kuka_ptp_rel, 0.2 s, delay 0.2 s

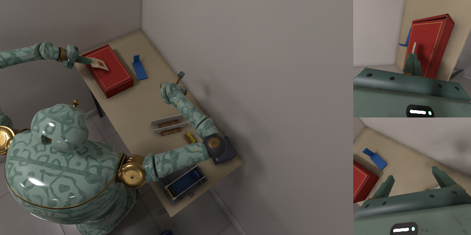R joints 136 63 -127 120 -133 69 47, 549 -312 220, 65 -3 -76, -3 -100 1, 100. L joints 112 50 -117 93 -44 31 -142, 599 153 183, 38 -74 -56, -42 40 -81, 0. Torso joints 309. Base. Camera -103 -305 1250, 43 -5 -90, 20 -97 14

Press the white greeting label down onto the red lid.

R: PTP_REL {A1 -2.61, A2 -2.95, A3 1.50, A4 -1.04, A5 0.01, A6 -2.00, A7 1.43}
R: GRIP(64.6)
L: PTP_REL {A1 1.49, A2 -4.39, A3 -1.68, A4 -3.42, A5 -0.89, A6 0.97, A7 3.33}
